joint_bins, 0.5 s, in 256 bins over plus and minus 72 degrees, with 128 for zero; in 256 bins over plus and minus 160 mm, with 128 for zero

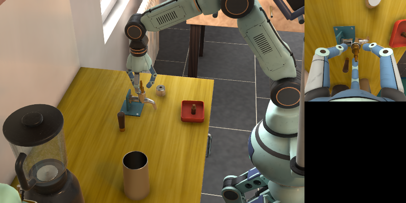R joints -2 19 90 0 63 -149, 495 16 1019, -2 0 -100, -87 49 2, 43, tips 0 -30 146, 26 15 147, -25 14 147. Torso joints 243. Base. Camera 170 1170 1906, 18 -76 -63, -97 -22 -1

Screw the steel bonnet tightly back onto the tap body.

135 119 123 129 141 126 107 128 128 128 127 128 128 129 127 128 128 128 128 128
